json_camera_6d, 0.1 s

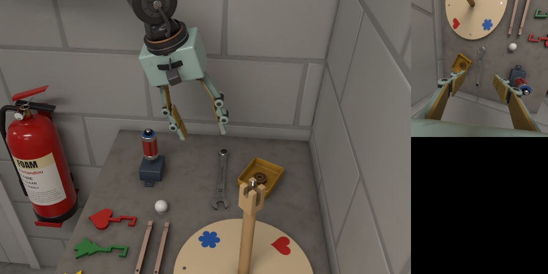R -10 -25 943, 28 70 66, -96 14 26, 90. Base. Camera 756, 0 -78 -62
{"arm": {"position": [-0.010, -0.025, 0.943], "rotation": [-0.090, 0.698, -0.710, -0.957, 0.136, 0.256], "gripper": 0.090}, "base": [0.000, 0.000, 0.000]}

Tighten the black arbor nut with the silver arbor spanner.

{"arm": {"position": [-0.030, -0.048, 0.918], "rotation": [-0.079, 0.723, -0.687, -0.930, 0.194, 0.311], "gripper": 0.090}, "base": [0.000, 0.000, -0.001]}
